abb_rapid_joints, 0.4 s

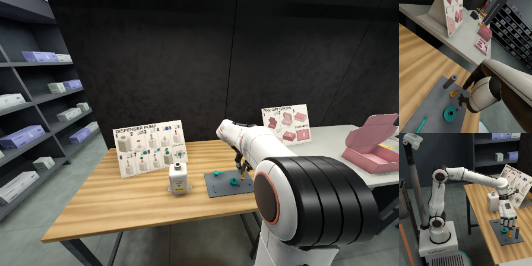R joints 7 4 107 -63 82 75, 540 -185 844, 0 1 -100, -1 -100 -1, 11, tips 21 43 176, 21 89 178, 9 62 105, -14 57 94, -30 55 85. Torso joints 280. Base. Camera 31 143 1374, 87 -13 -48, -14 -99 0
MoveAbsJ [6.8,4.3,107.0,-62.5,81.9,74.9], vmax, fine, tool0;
g_MoveTo 11.5;
Set_thumb [21.1,42.8,176.5];
Set_index [21.5,89.5,178.5];
Set_middle [9.1,61.7,104.9];
Set_ring [-13.9,57.3,93.8];
Set_little [-30.0,55.3,84.9];
Set_torso [280.0];
Set_base [0.0,0.0,0.0];

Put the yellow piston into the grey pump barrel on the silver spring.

MoveAbsJ [7.1,5.3,107.8,-63.4,80.5,77.2], vmax, fine, tool0;
Set_thumb [21.2,42.8,176.5];
Set_index [21.4,88.9,178.4];
Set_middle [8.9,62.0,104.7];
Set_ring [-14.0,57.3,93.5];
Set_little [-29.9,55.1,84.4];
Set_base [0.0,-0.1,0.0];
